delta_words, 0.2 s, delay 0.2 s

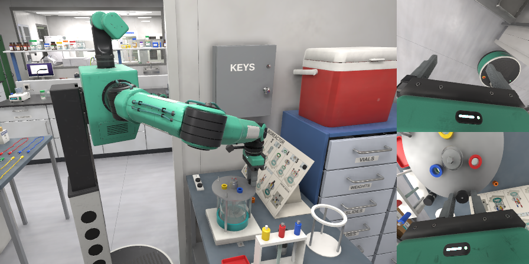R 202 527 855, 0 100 -1, -15 1 99, 35. L -284 605 1827, 0 100 0, 44 0 -90, 110. Base. Camera 736, -1 35 94, 100 2 0

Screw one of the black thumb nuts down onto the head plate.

R down 1 near 1 cw 38 close 21 L right 0 tipaway 0 B500500500
